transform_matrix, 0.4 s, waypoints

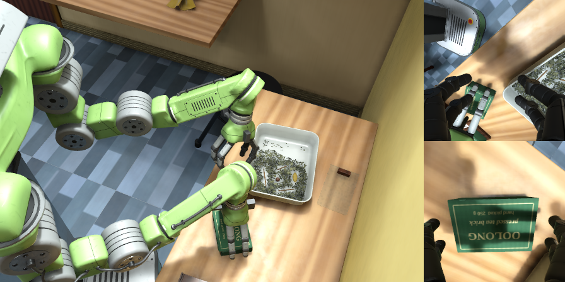R 503 -38 820, 0 0 -100, -7 100 0, 126, tips 18 -87 139, 18 87 139, -18 87 139, -18 -86 138. L 519 133 901, -12 -23 -96, 91 37 -21, 70, tips 19 43 146, 18 -43 146, -18 -43 147, -18 42 146. Base. Camera 410 -546 1907, 4 60 -80, 100 -8 0
right matrix: -0.997 -0.075 0.000 0.503 -0.075 0.997 0.002 -0.038 0.000 0.002 -1.000 0.820; gripper: 0.126; thumb: 0.018 -0.087 0.139; index: 0.018 0.087 0.139; middle: -0.018 0.087 0.139; ring: -0.018 -0.086 0.138
left matrix: -0.400 0.908 -0.125 0.519 0.901 0.365 -0.235 0.133 -0.167 -0.207 -0.964 0.901; gripper: 0.070; thumb: 0.019 0.043 0.146; index: 0.018 -0.043 0.146; middle: -0.018 -0.043 0.147; ring: -0.018 0.042 0.146
base: 0.000 0.000 0.000

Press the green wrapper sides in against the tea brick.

right matrix: -0.997 -0.075 -0.002 0.492 -0.075 0.997 0.001 -0.039 0.002 0.001 -1.000 0.863; index: 0.018 0.086 0.139; ring: -0.018 -0.087 0.138
left matrix: -0.401 0.908 -0.125 0.519 0.901 0.365 -0.235 0.133 -0.168 -0.207 -0.964 0.901; thumb: 0.018 0.043 0.147; index: 0.018 -0.042 0.146
